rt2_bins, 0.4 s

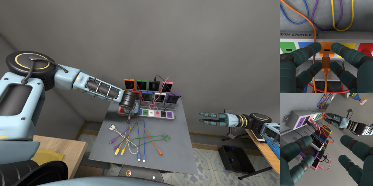R 411 -310 148, 9 97 -21, -58 22 78, 42, tips 19 -29 131, 19 29 132, -19 29 131, -19 -29 131. L 447 94 77, 32 0 -95, -1 100 -1, 14, tips 19 15 131, 19 -15 131, -19 -14 132, -19 13 132. Base. Camera 132 8 618, 66 9 -75, 13 -99 0

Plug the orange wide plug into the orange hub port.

0 128 128 128 128 128 128 158 128 128 128 128 128 128 128 128 128 128 128 128 128 128 128 128 128 128 222 128 128 128 128 128 128 128 128 128 128 128 128 128 128 128
